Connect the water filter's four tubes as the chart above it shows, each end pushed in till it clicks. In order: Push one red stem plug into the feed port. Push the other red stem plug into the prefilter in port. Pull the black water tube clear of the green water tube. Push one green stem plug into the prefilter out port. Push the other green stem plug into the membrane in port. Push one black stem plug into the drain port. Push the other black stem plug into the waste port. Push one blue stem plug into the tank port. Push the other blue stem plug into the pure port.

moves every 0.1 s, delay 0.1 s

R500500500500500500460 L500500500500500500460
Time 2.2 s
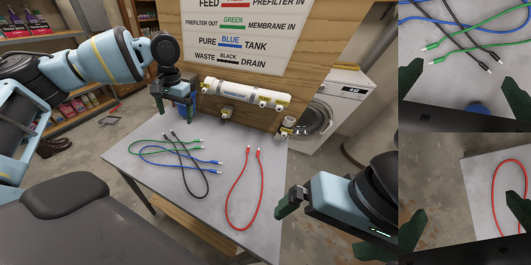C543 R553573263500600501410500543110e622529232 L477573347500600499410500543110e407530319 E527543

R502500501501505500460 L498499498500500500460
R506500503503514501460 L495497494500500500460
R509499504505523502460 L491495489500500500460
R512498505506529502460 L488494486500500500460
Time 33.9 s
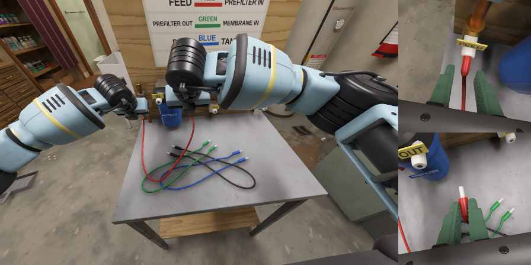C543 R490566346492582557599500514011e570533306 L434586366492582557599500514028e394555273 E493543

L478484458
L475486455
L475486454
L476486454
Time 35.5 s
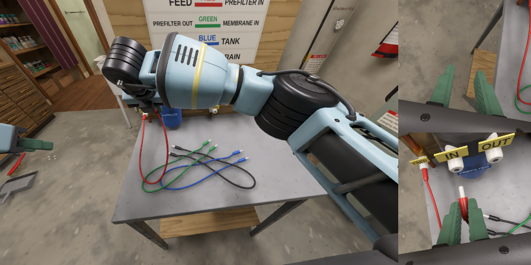C543 R462565348492582556599500514011e541531302 L403562301491582557599500515028e359543216 E493543

L500500500
hold
R500500500
R500500501
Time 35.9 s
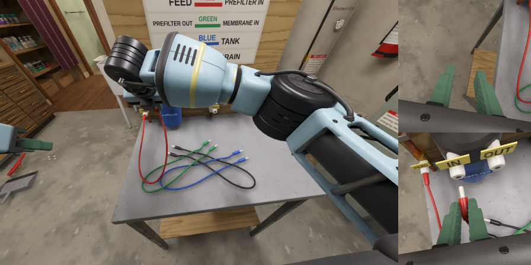C543 R462565350492582557599500514011e540531302 L403562300491582557599500515028e359543215 E493543

R499500504
R498500506
R498500507
R499500507
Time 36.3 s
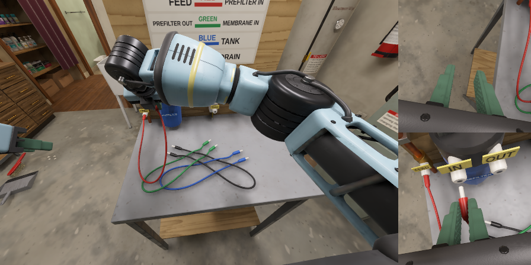C543 R461565352492582556599500514011e539531301 L403562300491582557599500515028e359543215 E493543

R500500506
R500500506
R499500506
R499500506
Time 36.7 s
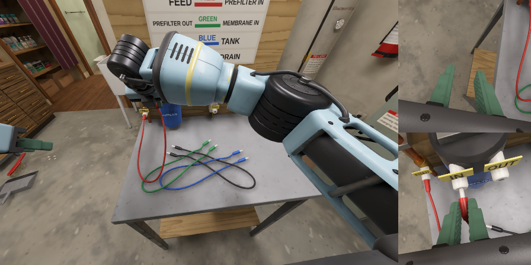C543 R461566354492582556599500514011e538532301 L403562301491582557599500515028e359543215 E493543

R499500508
R499500510
R499500510
R499500511
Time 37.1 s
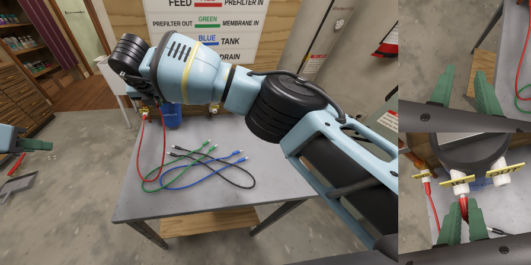C543 R460566357493583556599499514011e536532300 L403562301491582557599500515028e359543216 E493543

R498500513502499501500
R498500513
R499500511
hold
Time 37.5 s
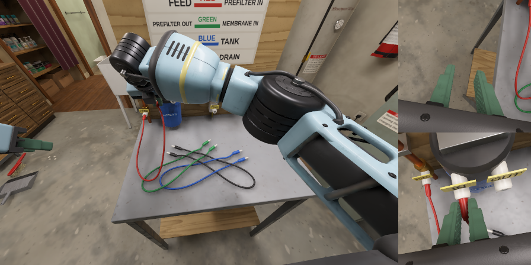C543 R460566358493583555599499514011e534532300 L403562301491582557599500515028e359543216 E493543

hold
R499500505
R500500501
R500500499
R500499498
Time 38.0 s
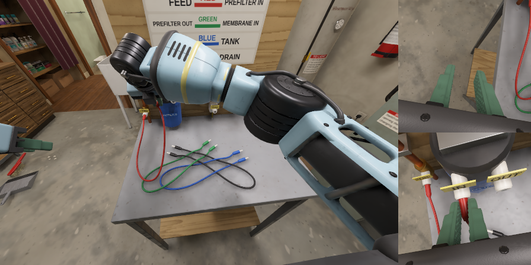C543 R460566358492582556599500514011e536532300 L403562301491582557599500515028e359543215 E493543

hold
hold
R500500499
hold
hold
hold
R500500500500500500500
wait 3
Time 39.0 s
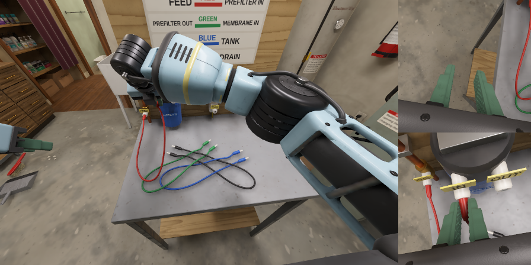C543 R460566358492582557599500515011e536532300 L403562301491582557599500515028e359543215 E493543

R500500500500500500517
hold
hold
hold
R500498498
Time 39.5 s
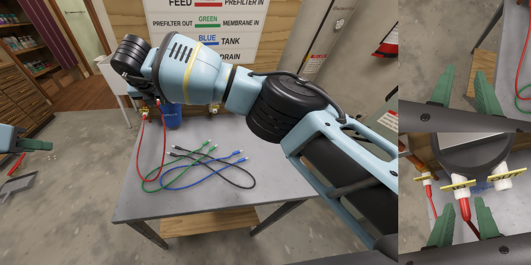C543 R460566358492582557599500515028e536532300 L403562301491582557599500515028e359543215 E493543

R501491493
R504485487499501500500
R512485481497502500500
R523489477496504500500
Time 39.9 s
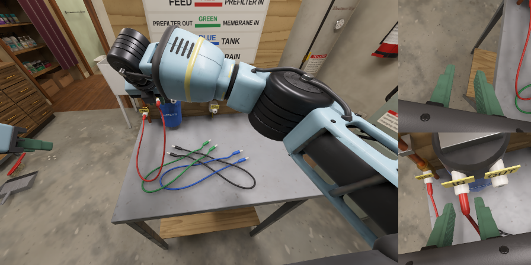C543 R461562355492582557599500514028e538530301 L403562301491582557599500515028e359543215 E493543

R535498475493506501500
R543505474491508501500 L503500500499501500500
R546508474490508501500 L513502502498505501500
R546509473490508501500 L525504503497510502500
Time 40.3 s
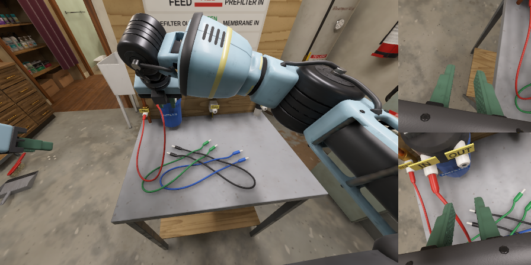C543 R475560344495587550600502506028e552529304 L403562300492582556599500514028e359543216 E493543

R546508473490509501500e543498502 L536505504495515503500
R546508473490509501500 L543506505494518504500
R546508473490508501500 L548507505494520504500
R546509473490508501500 L552508506493522504500
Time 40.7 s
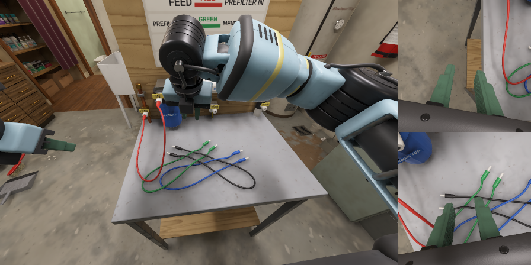C543 R495564333499593538600504493028e571531306 L418564303500586552600504493028e362544229 E493543

R546508473490509501500e548479486 L552507506493522504500e523502547
R546507472490509501500e549476483 L552507505493522504500e526499545
R546506471490509502500e546498484 L551507504493522504500
R546508472489509502500e543510484 L552508505493523504500
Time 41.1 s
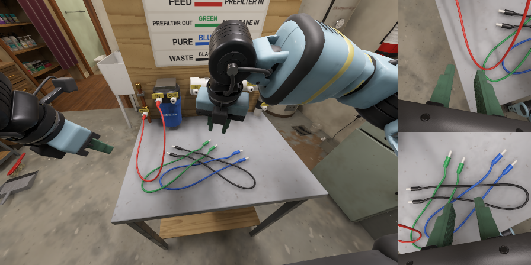C543 R516567322501597525598504480028e591526302 L440568306510591540591508460028e371545250 E493543

R546509473489509502500e544509480 L553508505493523504500
R544512473490508501500 L551507505493522504472
R541519475491507501500 L551507504493522504500
R535529479492506501500 L550509505493522504500
